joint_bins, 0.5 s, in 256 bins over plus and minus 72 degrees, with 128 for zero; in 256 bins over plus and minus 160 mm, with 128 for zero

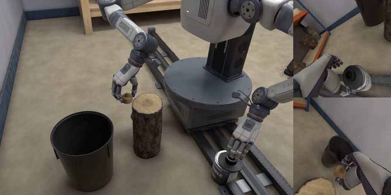R joints 75 13 -98 102 -140 85 -84, 497 50 360, -6 -1 -100, 100 0 -6, 35, tips 15 21 124, 21 72 125, 4 70 125, -12 65 122, -27 67 109. L joints -8 87 -77 127 -38 -57 130, 194 386 210, 0 0 -100, -97 -26 0, 76, tips 15 -1 124, 21 -92 125, 4 -92 125, -12 -93 122, -27 -93 108. Torso joints 198. Camera 828 732 941, -42 -67 -61, -85 52 1

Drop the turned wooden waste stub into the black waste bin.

128 123 131 90 131 104 105 53 128 133 126 128 125 127 128 126 127 128 128 128 128 128 128 128 128 128 128 128 128 128 203 128 128 128 128 128 128 128 128 128 128 128 128 128 128 128 129
